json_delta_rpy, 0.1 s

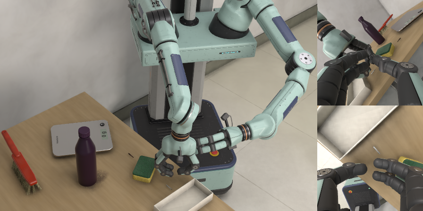R 780 -242 45, -1 -3 -100, -25 -97 4, 11, tips 0 -18 159, 15 16 160, -15 16 160. L 719 -163 99, 16 -99 -5, -75 -9 -66, 10, tips 0 17 176, 15 -15 178, -15 -15 178. Camera 1993 -596 1390, -75 18 -64, 20 98 4

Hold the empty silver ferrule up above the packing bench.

{"right": {"position": {"x": 0.8, "y": -1.6, "z": -1.2}}}
